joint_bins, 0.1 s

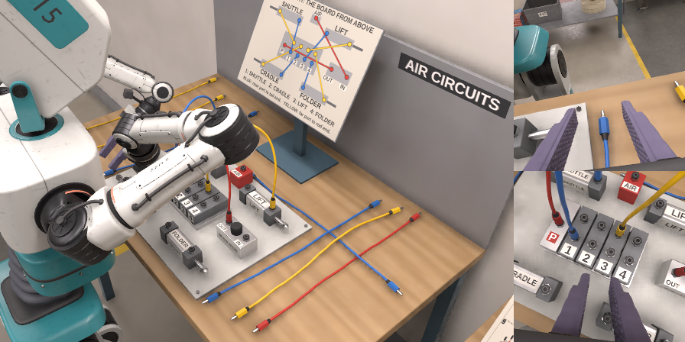R joints 119 17 -106 134 82 -67 101, 333 -2 131, 36 16 -92, 33 -94 -3, 27. L joints 92 50 -117 92 122 -106 37, 279 306 47, -78 1 -63, 2 100 -1, 62. Torso joints 385. Base. Camera -70 -924 1000, 45 62 -64, 81 -59 0

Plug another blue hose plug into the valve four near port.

126 143 128 127 147 126 108 55 128 128 128 128 128 128 128 123 128 128 128 128
